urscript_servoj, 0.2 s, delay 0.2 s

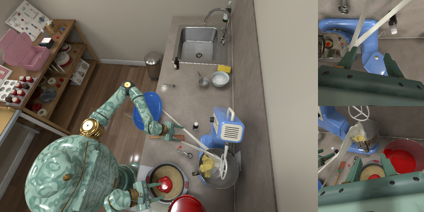R joints 108 25 -89 125 78 -93 111, 461 13 1266, 75 34 -57, 41 -91 0, 46. L joints 95 71 -102 126 56 -78 84, 512 345 1127, 75 15 -64, 2 97 25, 68. Torso joints 430. Base. Camera 557 25 2130, -19 43 -88, 98 19 -12
servoj([1.8811, 0.4318, -1.5497, 2.1819, 1.3542, -1.6187, 1.9385]) # right
rq_move(149) # right
servoj([1.6519, 1.2470, -1.7753, 2.1947, 0.9799, -1.3613, 1.4741]) # left
rq_move(98) # left
set_torso([0.430])
set_base([0.000, 0.000, 0.0000])

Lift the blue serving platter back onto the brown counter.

servoj([1.8817, 0.4316, -1.5499, 2.1825, 1.3549, -1.6197, 1.9397]) # right
servoj([1.4758, 1.4528, -1.8606, 2.2759, 0.5139, -1.5193, 1.5181]) # left
set_base([0.000, 0.000, 0.0007])
